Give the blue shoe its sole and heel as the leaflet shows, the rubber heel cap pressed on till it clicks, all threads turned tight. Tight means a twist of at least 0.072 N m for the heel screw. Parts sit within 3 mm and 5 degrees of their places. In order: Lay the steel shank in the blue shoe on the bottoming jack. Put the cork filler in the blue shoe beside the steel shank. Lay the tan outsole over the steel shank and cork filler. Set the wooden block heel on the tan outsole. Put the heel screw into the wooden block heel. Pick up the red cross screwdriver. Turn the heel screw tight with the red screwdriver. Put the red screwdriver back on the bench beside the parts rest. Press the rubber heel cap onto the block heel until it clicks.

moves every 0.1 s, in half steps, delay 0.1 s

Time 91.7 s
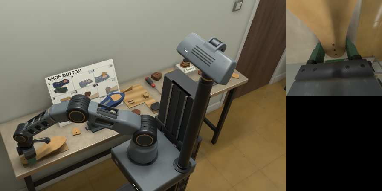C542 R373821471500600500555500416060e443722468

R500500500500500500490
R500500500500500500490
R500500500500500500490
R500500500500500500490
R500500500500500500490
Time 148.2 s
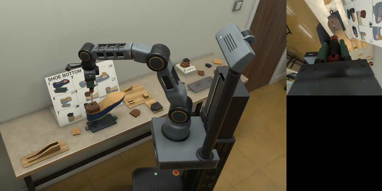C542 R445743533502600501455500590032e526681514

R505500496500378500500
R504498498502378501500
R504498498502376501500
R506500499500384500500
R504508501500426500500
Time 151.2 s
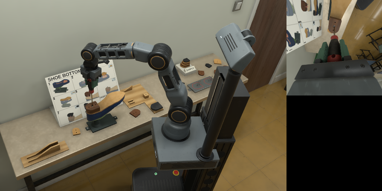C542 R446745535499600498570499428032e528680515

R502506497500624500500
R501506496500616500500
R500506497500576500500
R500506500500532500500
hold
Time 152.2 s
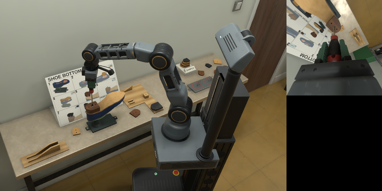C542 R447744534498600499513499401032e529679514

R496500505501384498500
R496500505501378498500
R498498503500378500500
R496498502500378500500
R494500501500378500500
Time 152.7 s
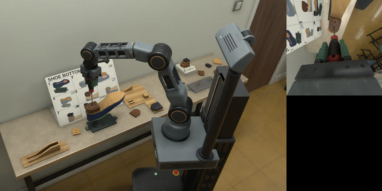C542 R446744535500600498589499454032e528680515

R496500499500378500500
R496500499500378500500
R496500499500378500500
R495500496500378500500
R496500495500378500500
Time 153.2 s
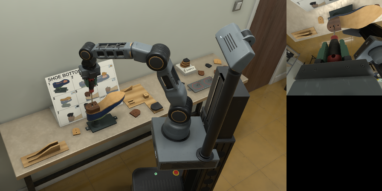C542 R445744535501600499582500557032e526681515

R499500494500378500500
R499500494500378500500
R501498496500378500500
R501498496501378498500
R502500497502378501500
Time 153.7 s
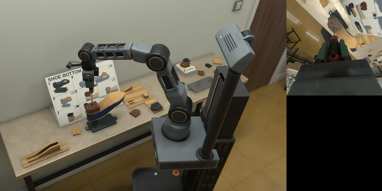C542 R444744533502600501476500597032e526681514

R502500497500378500500
R504500498500378500500
R504500498500378500500
R504500498500378500500
R506500499502386501500
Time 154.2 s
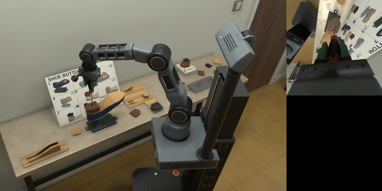C542 R445744533500600501406500533032e527680514

R503506500502426501500
R502512501500470500500
R500512500
hold
hold
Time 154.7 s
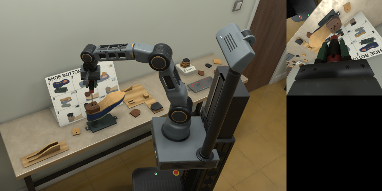C542 R446745533499600502401499490032e528679513

R497510500500550500500
R496510499500598500500
R494508501500622500500
R493508502500624500500
R495508504499624502500
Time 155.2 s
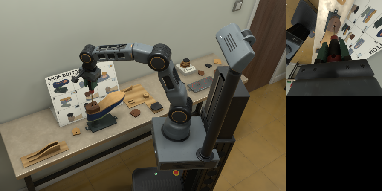C542 R445745533500600502415499552032e527680513

R495508504499624502500
R496508505499624502500
R496508505500624500500
R498508506500624500500
R498508506499624502500
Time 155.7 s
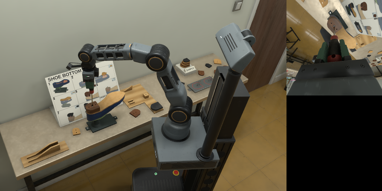C542 R444745534502600501507499600032e525681514

R501508506499624502500
R501508506500626500500
R502508504502626501500
R502508504502624501500
R503508502502624501500
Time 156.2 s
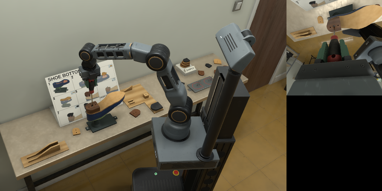C542 R445745535501600498592499539032e526681515

R503508502500624500500
R504508501500624500500
R504508501500624500500
R504508498500626500500
R502508497500626500500
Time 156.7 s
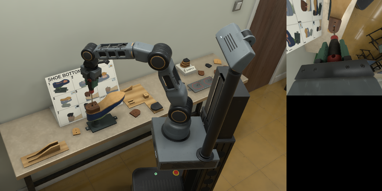C542 R446745535499600498577499436032e528680515

R502508497500624500500
R501508496500616500500
R500508497500576500500
hold
hold
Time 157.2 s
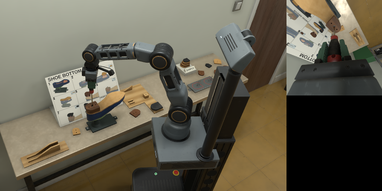C542 R447745534498600499500499400032e529679514

hold
R499500502
R499492502501494498500
R498490503501454498500
R499494504500408500500
R498500503500384500500
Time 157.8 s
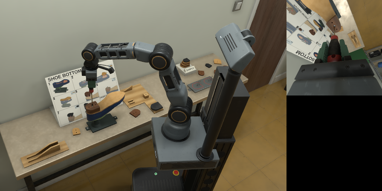C542 R447744534498600499522500402032e529679514

R498500503500378500500
R496498502500378500500
R495498504500378500500
R496500502500378500500
R496500499500378500500
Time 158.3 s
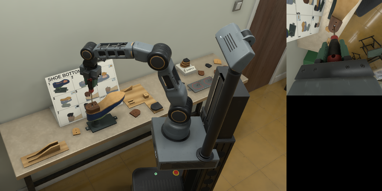C542 R446744535500600498597500474032e527680515

R496500499500378500500
R494500498500378500500
R497500498501378498500
R498500496501378498500
R499498494500378500500
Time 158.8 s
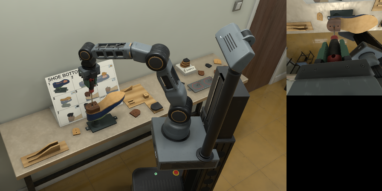C542 R445744535502600499559499581032e525681515

R499498494500378500500
R501498496500378500500
R501500496500378500500
R501500496500378500500
R502500497500378500500
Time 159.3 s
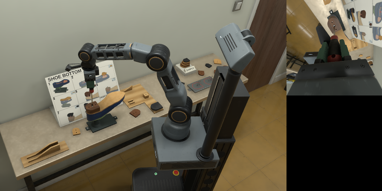C542 R445744533501600501455500589032e526681514

R504500498500378500500
R504500498500378500500
R504500498500378500500
R506500499500386500500
R504508501502426501500
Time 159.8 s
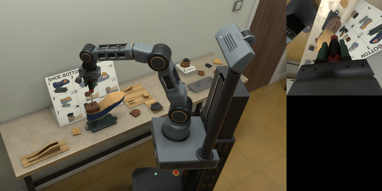C542 R445744533500600501401500513032e528680514

R502514501502470501500
hold
R498506499
hold
hold
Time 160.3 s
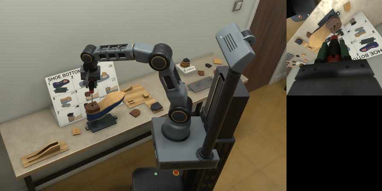C542 R446745533499600502401499490032e528679513

R497506500498550499500
R494506501497598500500
R494506501497622500500
R494506501499624502500
R494506501500624500500
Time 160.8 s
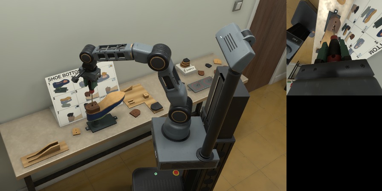C542 R445745533501600502421499561032e527680514

R493506502500624500500
R495506504499624502500
R496506505499624502500
R498508506500624503500
R498508506500626503500
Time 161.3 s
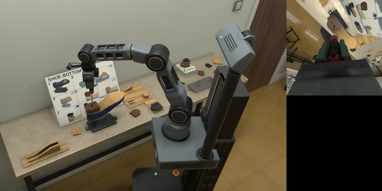C542 R445745534503600500507499600032e525681514

R501508506500626503500
R501508506500624503500
R501508506502624501500
R501508506502624501500
R502508504502624501500
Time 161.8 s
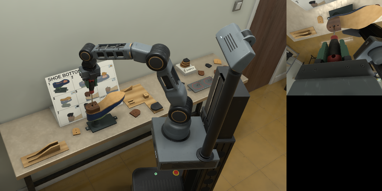C542 R445745535502600498596499529032e526681515

R503508502502624501500
R503508502502626501500
R503508500500626500500
R503508500500624500500
R502508497501624498500
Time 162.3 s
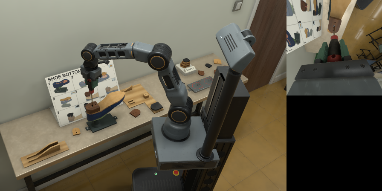C542 R446745535499600497577499436032e528680515

R502508497501624498500
R502508497500616500500
R501508498500576500500
R500508500501532498500
hold
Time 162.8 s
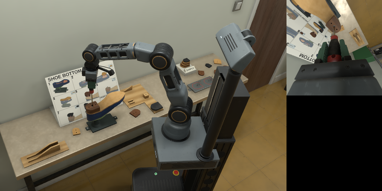C542 R447745534498600499500499400032e529679514

hold
R499498502
R499492502501494498500
R500490503501452498500
R500494503502408501500
R498498503500384500500
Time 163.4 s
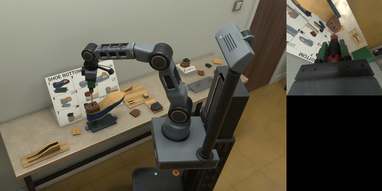C542 R447744535499600499522499403032e529679514

R496500505500378500500
R496500505500378500500
R496498502500378500500
R494498501500378500500
R496500499500378500500
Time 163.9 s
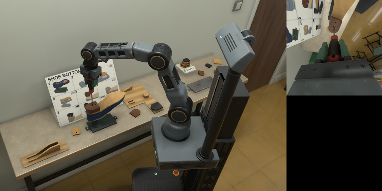C542 R446744535500600498597500474032e527680515

R496500499500378500500
R495500496501378498500
R495500496501378498500
R498500496500378500500
R498498496500378500500
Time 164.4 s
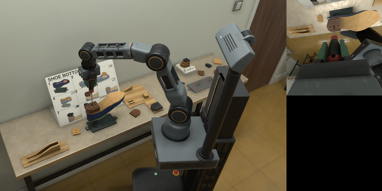C542 R445744535502600499575499566032e526681515

R498498496500378500500
R499500494500378500500
R502500497500378500500
R504500495500378500500
R502500497500378500500
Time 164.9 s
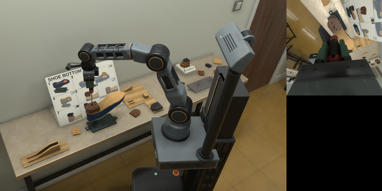C542 R444744534502600501476500597032e526681514

R502500497500378500500
R504498498500378500500
R506500499502378501500
R506502499502386501500
R503508500500426500500
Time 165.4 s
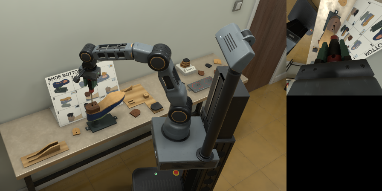C542 R445744533500600502403499523032e528680514

R500512500
R500512500500494500500
hold
R500506500500500500500
hold
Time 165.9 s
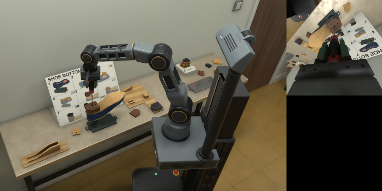C542 R446745533499600502401499489032e528679513

R500506500500510500500
R497506500500550500500
R494506501500594500500
R494506501498618499500
R494506501500624500500
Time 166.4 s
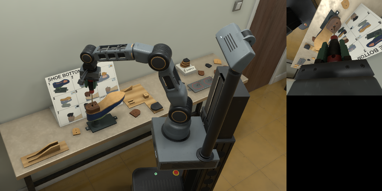C542 R445745533500600502405500532032e527680514

R496506502500624500500
R495506504499624502500
R496506505499624502500
R496506505499626502500
R496506505500626500500
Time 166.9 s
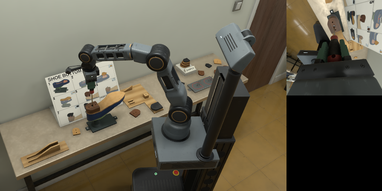C542 R445745534502600501485500599032e525681514

R498506506499624502500
R501506506500624503500
R501506506500624503500
R501506506502624501500
R502506504502626501500
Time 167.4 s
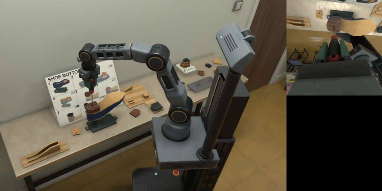C542 R445745535502600498581500559032e525681515

R502506504502626501500
R503506502502624501500
R503506502502624501500
R504506501502624501500
R503506500502626501500
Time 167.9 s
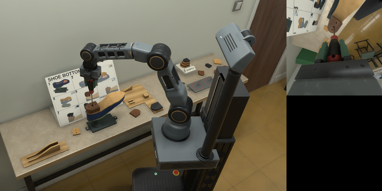C542 R446745535500600497589499455032e528680515

R501508498501626498500
R501508498501624498500
R502508497500616500500
R501508498502576501500
R500508500501532498500
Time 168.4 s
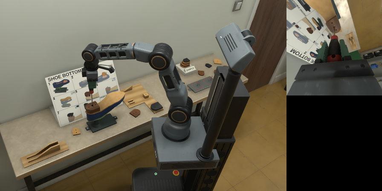C542 R447745534498600498506499400032e529679514

hold
hold
R500498500
R499490502501494498500
R499490502503456500500
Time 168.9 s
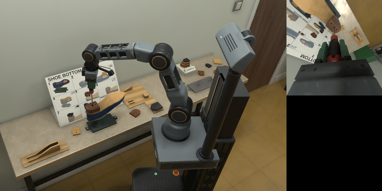C542 R447745534498600499500499400032e529679514

R499494504502414501500
R498498503500392500500
R496500505498388499500
R498500503500388500500
R496500502500388500500
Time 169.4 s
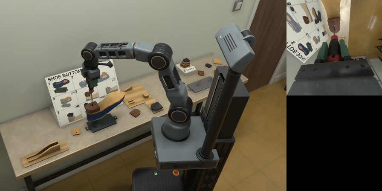C542 R446744535499600498572499431032e528680515

R496498502500386500500
R494500501500386500500
R496500499500388500500
R497500498500388500500
R497500498500386500500
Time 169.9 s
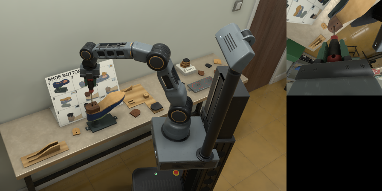C542 R445744535501600498599499514032e526681515

R497500498500386500500
R496498495500386500500
R496498495502388501500
R499500494502388501500
R501500496500394500500
